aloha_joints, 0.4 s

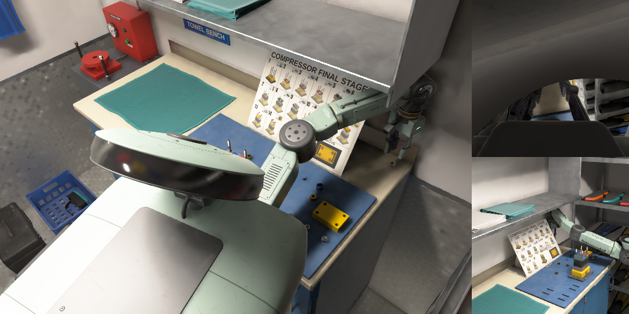R joints -3 106 87 50 -100 -102 -19, 832 -258 70, 0 0 -100, -50 -87 0, 30. Torso joints 618. Base. Camera -122 -277 912, 59 40 -70, 48 -87 -9
[-0.045, 1.843, 1.525, 0.866, -1.750, -1.784, -0.323, 0.25, 0.618, 0.000, 0.000, 0.000]

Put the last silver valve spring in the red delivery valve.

[-0.065, 1.811, 1.524, 0.914, -1.734, -1.757, -0.346, 0.25, 0.618, 0.000, 0.000, 0.000]
